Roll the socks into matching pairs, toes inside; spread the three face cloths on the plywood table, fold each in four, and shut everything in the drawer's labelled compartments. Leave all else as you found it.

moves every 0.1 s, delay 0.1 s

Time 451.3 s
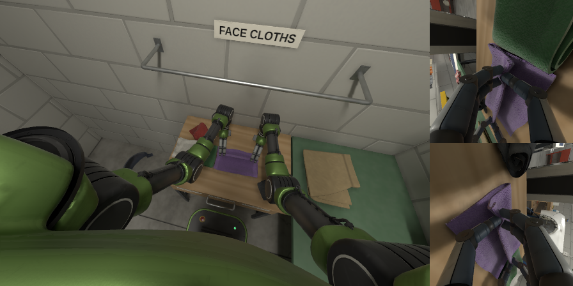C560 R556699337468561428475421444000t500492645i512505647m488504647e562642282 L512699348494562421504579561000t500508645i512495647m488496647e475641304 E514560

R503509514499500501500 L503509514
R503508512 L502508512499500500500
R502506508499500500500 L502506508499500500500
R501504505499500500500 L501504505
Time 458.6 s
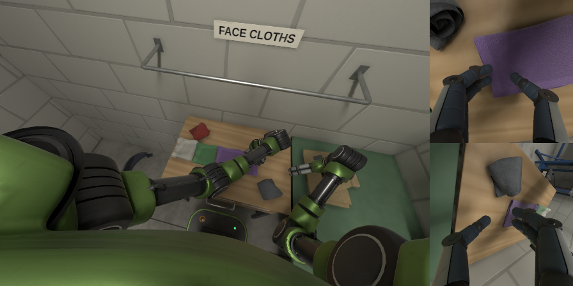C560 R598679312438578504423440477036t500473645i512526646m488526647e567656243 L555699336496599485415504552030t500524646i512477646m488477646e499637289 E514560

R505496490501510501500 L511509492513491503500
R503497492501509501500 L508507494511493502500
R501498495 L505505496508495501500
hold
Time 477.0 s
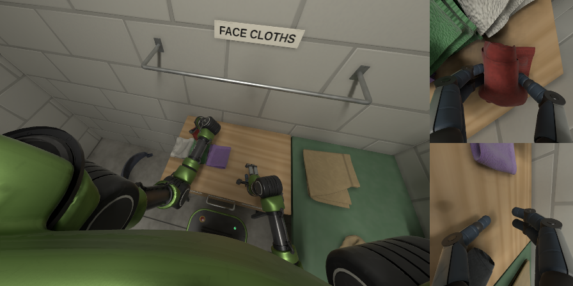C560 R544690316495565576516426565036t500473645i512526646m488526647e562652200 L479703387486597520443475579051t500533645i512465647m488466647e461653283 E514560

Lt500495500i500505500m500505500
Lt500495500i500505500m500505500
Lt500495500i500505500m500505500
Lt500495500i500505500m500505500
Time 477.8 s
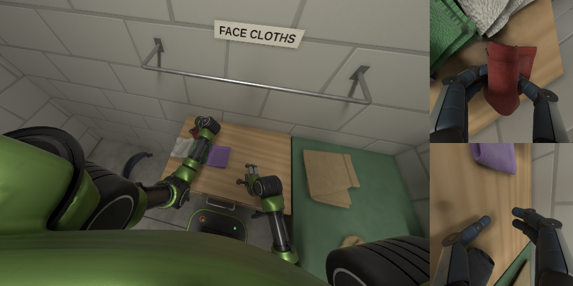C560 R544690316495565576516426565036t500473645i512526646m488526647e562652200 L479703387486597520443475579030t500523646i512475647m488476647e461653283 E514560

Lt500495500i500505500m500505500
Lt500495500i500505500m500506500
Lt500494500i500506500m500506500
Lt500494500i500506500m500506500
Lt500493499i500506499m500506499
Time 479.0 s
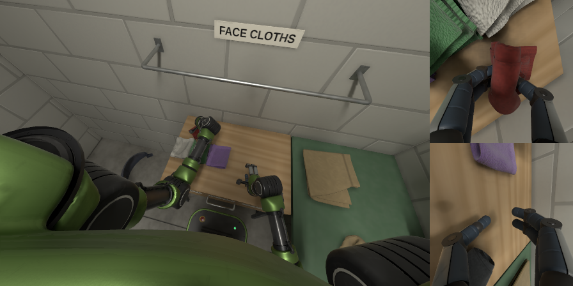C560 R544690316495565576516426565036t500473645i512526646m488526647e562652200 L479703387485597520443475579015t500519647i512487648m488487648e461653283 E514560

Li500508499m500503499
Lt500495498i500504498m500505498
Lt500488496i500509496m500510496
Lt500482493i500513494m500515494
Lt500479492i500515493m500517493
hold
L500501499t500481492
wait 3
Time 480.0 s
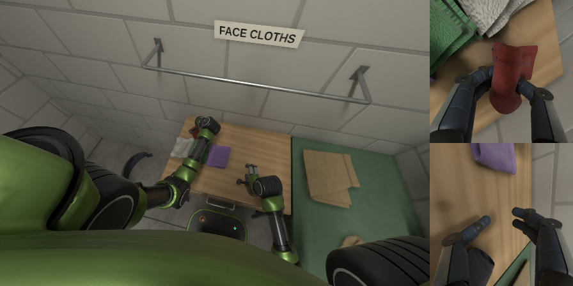C560 R544690316495565576516426565036t500473645i512526646m488526647e562652200 L479703386485597520443475579010t500517646i512490647m488490648e461653283 E514560

hold
L500501499
hold
hold
L500501499
hold
L500501498
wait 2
L500501499
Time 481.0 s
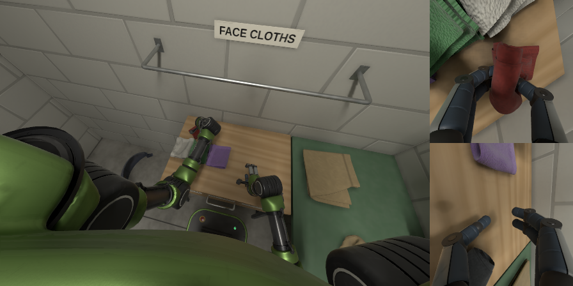C560 R544690316495565576516426565036t500473645i512526646m488526647e562652200 L479703386485597520443475579010t500517646i512490647m488490648e461653282 E514560

hold
L500502499
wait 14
L499499499
L499495499499500499500
L499490499498501499500
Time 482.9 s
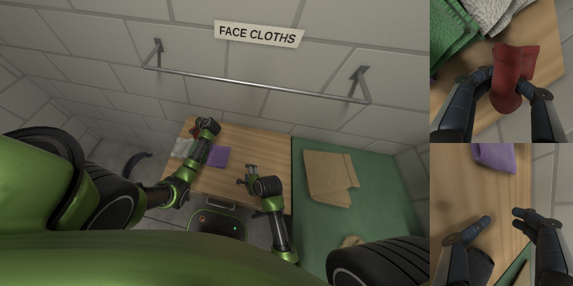C560 R544690316495565576516426565036t500473645i512526646m488526647e562652200 L479703386485597520444475579010t500517646i512490647m488490648e461653282 E514560

L499485499498501499500
L499480499498502499500
L499478498498502498500
L499476498498502498500
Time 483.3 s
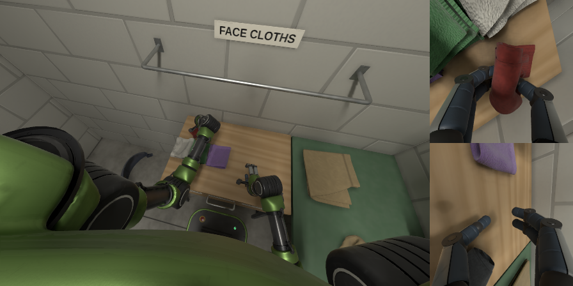C560 R544690316495565576516426565036t500473645i512526646m488526647e562652200 L479699386487598518444478580010t500517646i512490647m488490648e461653282 E514560

L499475497498503498500
L500472495498504499500
L501469491497506499500
L502466486497507498500
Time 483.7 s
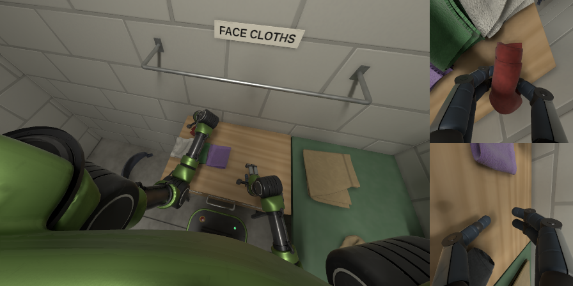C560 R544690316495565576516426565036t500473645i512526646m488526647e562652200 L479690385490598516447481583010t500517646i512490647m488490648e461653283 E514560

L502466482497508498500
L503469479497508498500
L503473477496508498500
L504479474495509498500
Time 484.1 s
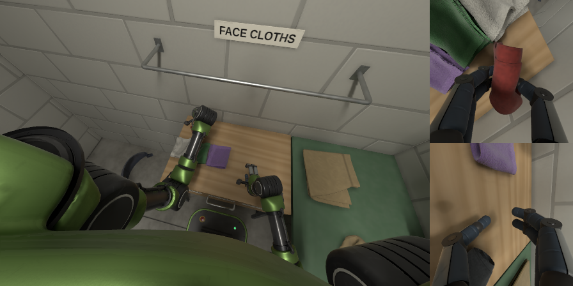C560 R544690316495565576516426565036t500473645i512526646m488526647e562652200 L480681380493599514453484587010t500517646i512490647m488490648e460654281 E514560

R500500500 L505483471495511498500
L507486467495512498500
L508488464495513498500
L508491463495512498500
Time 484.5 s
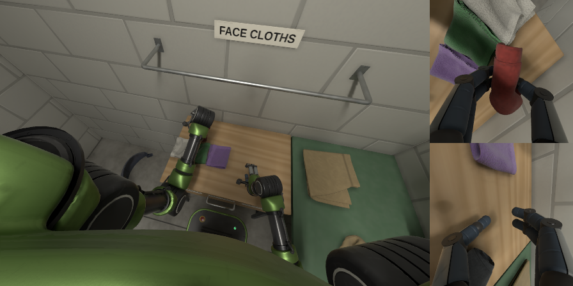C560 R544690316495565576516426565036t500473645i512526646m488526647e562652200 L481674371496599509464490593010t500517646i512489647m488490648e458655276 E514560

L508493463495511499500
L507495468496509499500
L505497474497507499500
L503499484
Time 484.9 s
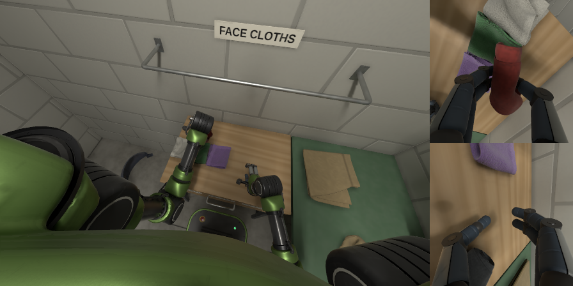C560 R544690316495565576516426565036t500473645i512526646m488526647e562652201 L485672358499600504477496597010t500517646i512489647m488490648e456656270 E514560

hold
hold
hold
hold
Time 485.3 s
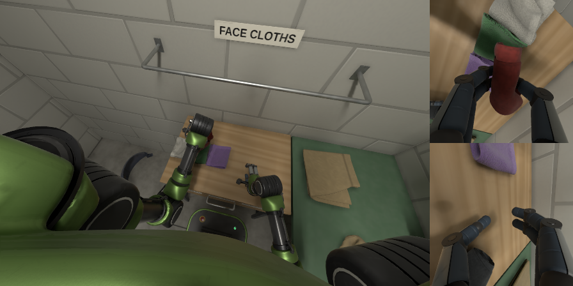C560 R544690316495565576516426565036t500473645i512526646m488526647e562652201 L485672355499600503479497598010t500517645i512489647m488490648e455657268 E514560

hold
hold
hold
hold
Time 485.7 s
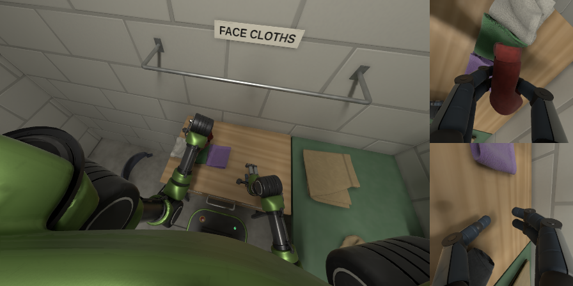C560 R544690316495565576516426565036t500473645i512526646m488526647e562652201 L485672355499600503479497598010t500517645i512489647m488490648e455657268 E514560

hold
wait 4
B499500500
B492502500
B480504500
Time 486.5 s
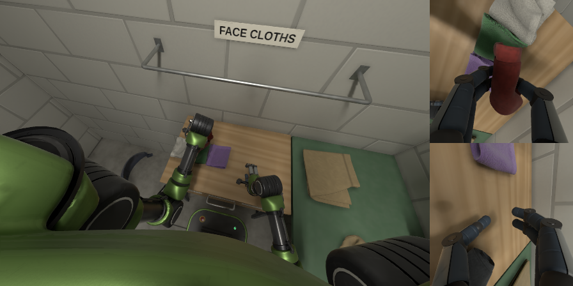C560 R544690316495565576516426565036t500473645i512526646m488526647e562652200 L485672355499600503479497598010t500517645i512489647m488490648e455657268 E514560

B465507501
B454509501
B446511501
B443512501
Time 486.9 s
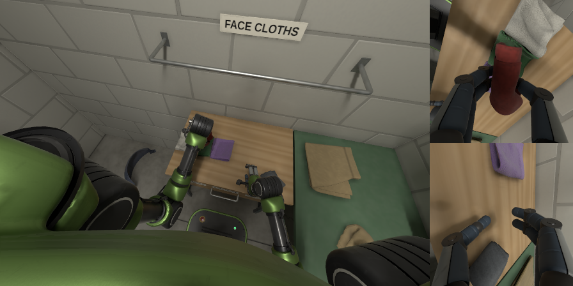C561 R543688313494565576516426565036t500473645i512526646m488526647e562649196 L484670351499600503478497598010t500517645i512489647m488490648e454655263 E514560

B444511501
B450510500
R501501502 B459508500
B471506500
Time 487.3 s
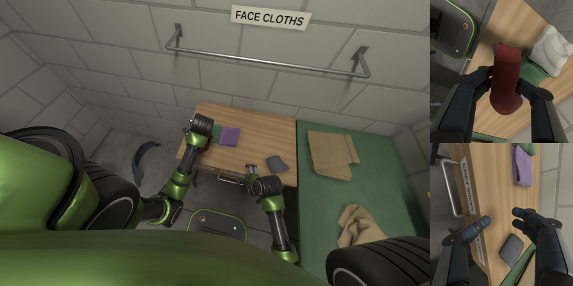C560 R544689309495565576516425565036t500473645i512526646m488526647e564652197 L484671348500600503478497598010t500517645i512489647m488490648e457656263 E514560

B485503501
hold
hold
hold
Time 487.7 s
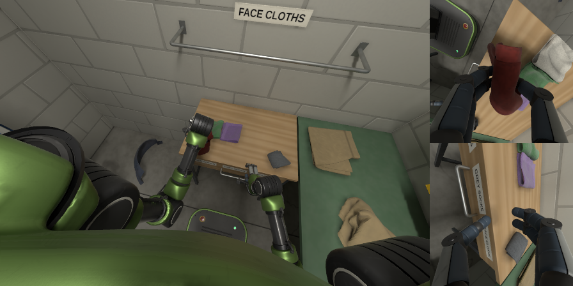C559 R544688317495565576516425565036t500473645i512526646m488526647e563650202 L485670356500600503479497598010t500517645i512489647m488490648e456655269 E514560

hold
hold
hold
hold
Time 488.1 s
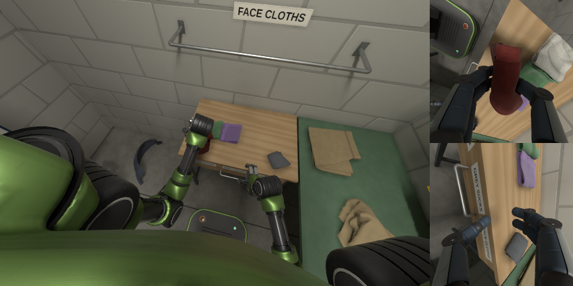C560 R543686317495565576516426565036t500473645i512526646m488526647e562648202 L484668356499600503479497598010t500517645i512489647m488490648e454653269 E514560

L500500500
hold
hold
hold
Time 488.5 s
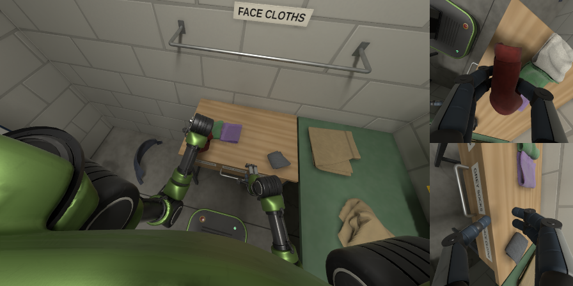C560 R541690313495565576516426565036t500473645i512526646m488526647e560651197 L482672352499600503479497598010t500517645i512489647m488490648e452656264 E514560

hold
hold
hold
hold
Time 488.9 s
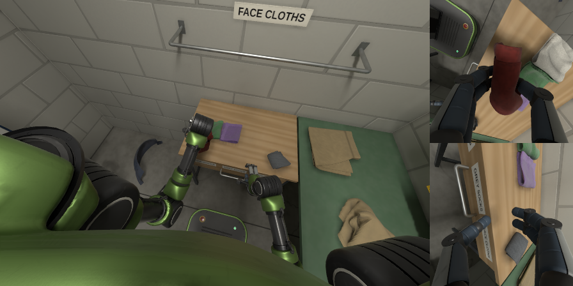C560 R541689313495565576516426565036t500473645i512526646m488526647e560651198 L482671352499600503479497598010t500517645i512489647m488490648e452656264 E514560

hold
hold
hold
hold
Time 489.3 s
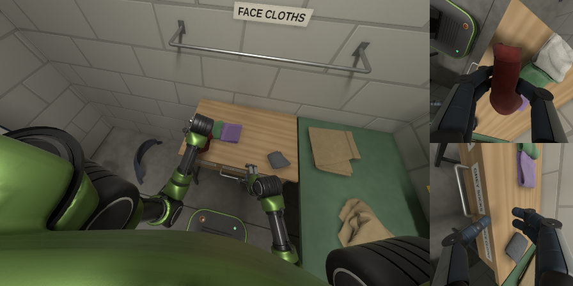C560 R541690313495565576516426565036t500473645i512526646m488526647e560651197 L482671352499600503479497598010t500517645i512489647m488490648e452656264 E514560

hold
hold
hold
R494507497t500505500i500496500m500495500
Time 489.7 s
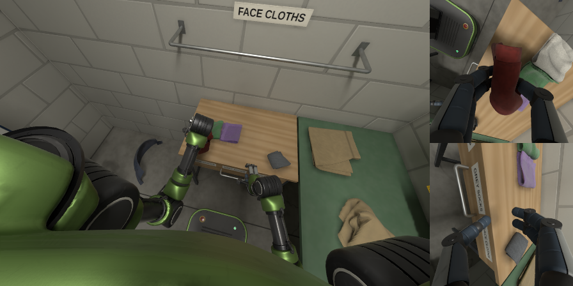C560 R541690313495565576516426565036t500473645i512526646m488526647e560651197 L482671352499600503479497598010t500517645i512489647m488490648e452656264 E514560

R489516495500501499500
R482526492500502498500t500501500i500499500m500499500
R478533491500502498500t500506498i500496499m500495499
R476537491499502498500t500501500i500498500m500499500
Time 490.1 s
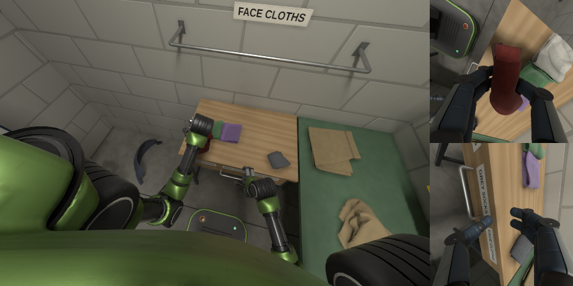C560 R537695311497565576516425565030t500476645i512523646m488523647e562651197 L482671352499600503479497598010t500517645i512489647m488490648e452656264 E514560

R478538493499502498500t500505499i500497500m500496499
R481536496499503498500t500508498i500494499m500493498
R485535498t500498501i500500501m500501501
R487534500499502498500t500496501m500503501
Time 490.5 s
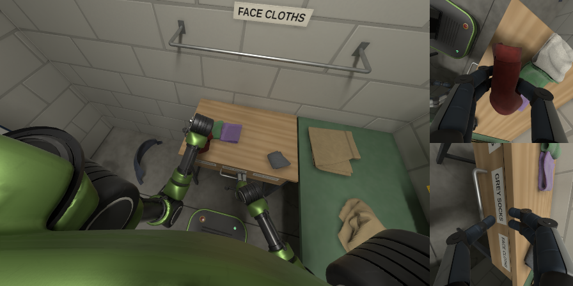C560 R531707310500566575516426565021t500481644i512520646m488519646e567652200 L482671352499600503479497598010t500517645i512489647m488490648e452656264 E514560

R489533501500502498500i500503501m500504501
R490531502500502498500
R491530503499502498500
R493527504499502498500
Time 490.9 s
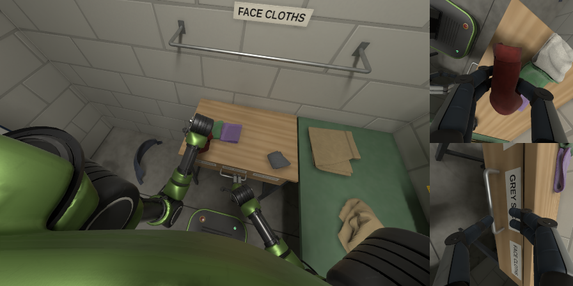C560 R527718310504566575516425565026t500478645i512521647m488521646e567653205 L482671352499600503479497598010t500517645i512489647m488490648e452656264 E514560

R495524504499502499500
R497518503500502499500
R499513502
R500507501
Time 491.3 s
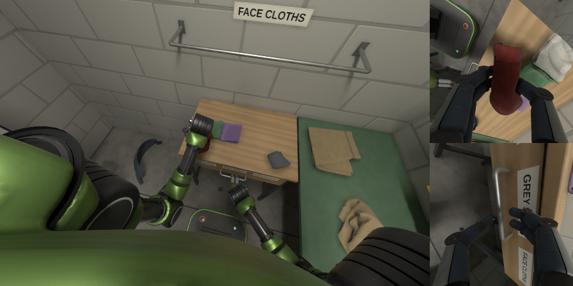C560 R525727312507566574516426565027t500477645i512521647m488521646e566654210 L482671352499600503479497598010t500517645i512489647m488490648e452656264 E514560

R500503501
hold
hold
R500500499
hold
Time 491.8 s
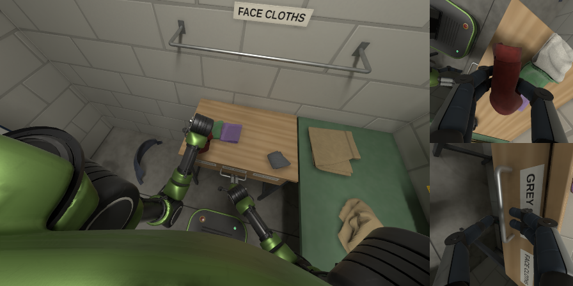C560 R525728312508566574516426565027t500477645i512521647m488521646e565654211 L482671352499600503479497598010t500517645i512489647m488490648e452656264 E514560

hold
R500501501
R500503504
R500506507
R501508509
R501509510
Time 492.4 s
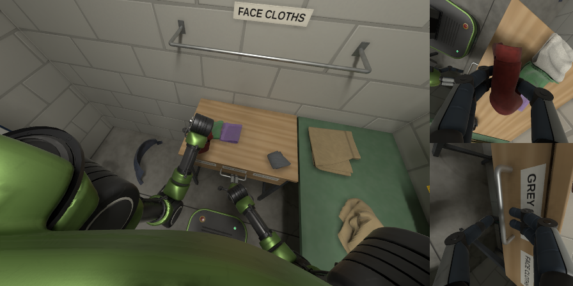C560 R525729314508566574516426565027t500477645i512521647m488521646e564655212 L482671352499600503479497598010t500517645i512489647m488490648e452656264 E514560

R501509510
R501509510
R501509508499501500500
R501507507
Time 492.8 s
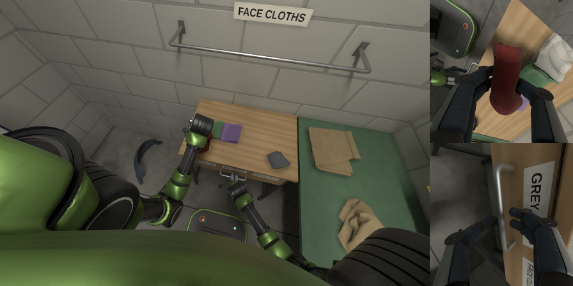C560 R526733317508566574516426565027t500477645i512521647m488521646e562655214 L482671352499600503479497598010t500517645i512489647m488490648e452656264 E514560

R500505505
hold
R500501501
hold
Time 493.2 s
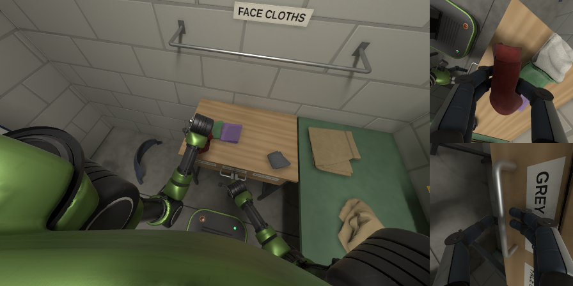C560 R526735319508567574517426565027t500477645i512521647m488521646e561656217 L482671352499600503479497598010t500517645i512489647m488490648e452656264 E514560

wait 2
Rt500504500i500495500m500495500
hold
Rt500504500i500495500
Rt500504500i500494500m500495500
